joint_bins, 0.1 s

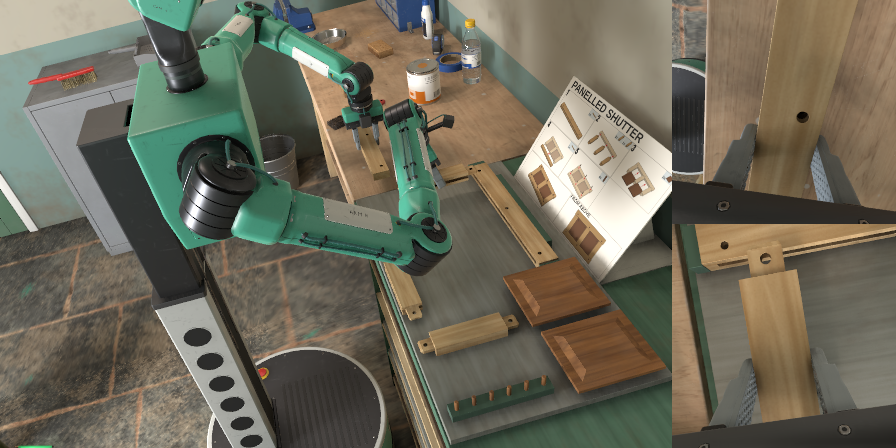R joints 55 3 -74 92 35 -99 76, 552 108 972, 34 0 -94, 1 -100 1, 44. L joints 75 75 -101 121 -107 71 -40, 431 381 952, 0 0 -100, 100 0 0, 45. Torso joints 765. Base. Camera 216 -1058 1870, 4 77 -64, 96 -19 -18

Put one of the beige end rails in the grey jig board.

127 123 126 121 126 131 128 80 128 128 128 128 128 128 128 80 128 128 128 128
